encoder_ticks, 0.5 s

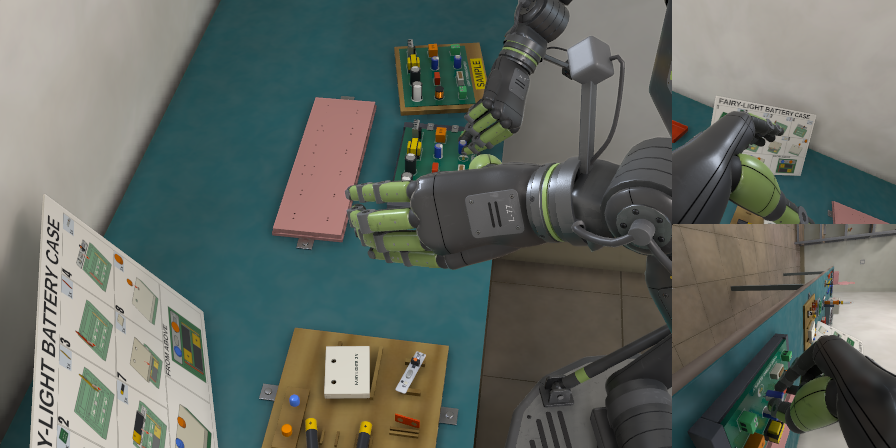R joints 36 92 -81 138 -1 -8 0, 322 -233 56, 70 2 -71, -3 100 0, 2, tips 16 33 124, 16 56 126, 6 44 67, -10 41 60, -21 40 54. L joints 62 64 -10 107 90 -82 72, 466 282 463, 22 -81 -55, -96 -27 1, 96, tips 15 12 123, 21 -106 124, 4 -106 125, -13 -107 122, -28 -104 102. Torso joints 408. Base. Camera 552 880 1022, -1 -71 -71, -100 7 -5
2453,3100,1122,3620,2041,1962,2043,2,16,33,124,16,56,126,6,44,67,-10,41,60,-21,40,54,2759,2773,1931,3270,3075,1117,2862,96,15,12,123,21,-106,124,4,-106,125,-13,-107,122,-28,-104,102,408,0,0,2048

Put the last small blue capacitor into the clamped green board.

2535,3088,982,3632,1574,1880,2528,0,17,39,123,17,50,124,6,44,67,-10,41,60,-21,40,55,2759,2773,1931,3270,3075,1117,2862,96,15,12,123,21,-106,124,4,-106,125,-13,-107,122,-28,-104,102,408,0,0,2048
